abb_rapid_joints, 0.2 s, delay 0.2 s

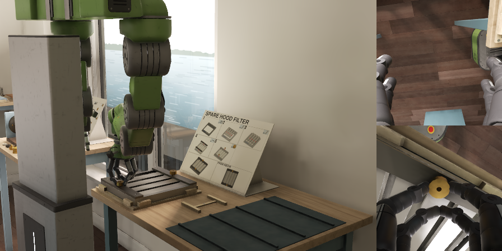R joints -65 19 18 64 136 126 86, 288 251 58, 0 0 -100, -41 91 0, 21, tips 19 -18 146, 18 19 146, -18 5 141, -18 -5 140. L joints 62 -16 65 64 119 149 134, 269 553 148, 0 0 -100, -23 -97 0, 126, tips 18 74 147, 18 -74 147, -18 -74 147, -18 74 147. Torso joints 795. Base. Camera -678 -1223 626, 65 74 -20, 75 -66 0
T_ROB_R: MoveAbsJ [-65.1,19.2,17.8,64.1,135.6,125.9,86.4], vmax, fine, tool0;
T_ROB_R: g_MoveTo 20.6;
T_ROB_R: Set_thumb [19.0,-18.0,146.0];
T_ROB_R: Set_index [18.4,18.6,145.7];
T_ROB_R: Set_middle [-18.4,5.3,141.0];
T_ROB_R: Set_ring [-18.4,-5.1,140.5];
T_ROB_L: MoveAbsJ [61.9,-15.8,65.0,64.1,119.1,149.0,133.8], vmax, fine, tool0;
T_ROB_L: g_MoveTo 126.1;
T_ROB_L: Set_thumb [18.4,74.0,146.6];
T_ROB_L: Set_index [18.4,-74.1,146.5];
T_ROB_L: Set_middle [-18.4,-74.1,146.5];
T_ROB_L: Set_ring [-18.4,74.1,146.5];
Set_torso [794.6];
Set_base [0.0,0.0,0.0];

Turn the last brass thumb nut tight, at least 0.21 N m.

T_ROB_R: MoveAbsJ [-64.2,18.0,14.7,70.5,133.4,129.4,137.6], vmax, fine, tool0;
T_ROB_R: g_MoveTo 5.9;
T_ROB_R: Set_thumb [18.9,5.2,135.5];
T_ROB_R: Set_index [17.4,-15.3,128.6];
T_ROB_R: Set_middle [-18.4,-12.5,130.8];
T_ROB_R: Set_ring [-18.4,12.4,130.5];
T_ROB_L: MoveAbsJ [61.9,-15.7,64.9,64.0,119.1,148.9,133.9], vmax, fine, tool0;
Set_base [-0.1,0.1,0.0];
